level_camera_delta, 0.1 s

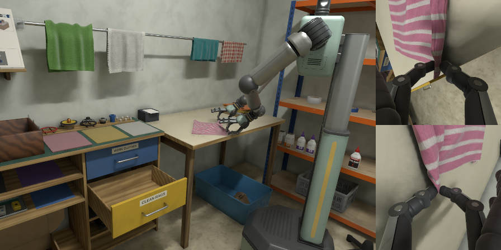R 270 498 1830, -72 69 3, -69 -72 4, 1, tips 0 -11 144, 23 88 140, 0 8 145, -23 90 138. L 299 500 1560, -70 68 19, 70 72 0, 2, tips 0 11 145, 23 -93 137, 0 -9 146, -23 -91 138. Base. Camera 1286, 2 29 96, 100 -6 0

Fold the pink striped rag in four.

R499498500500500500512t500495501i500514490m500505501r500513491 L500498501500500500509t500504500i500491493m500496501r500489492 B500500500
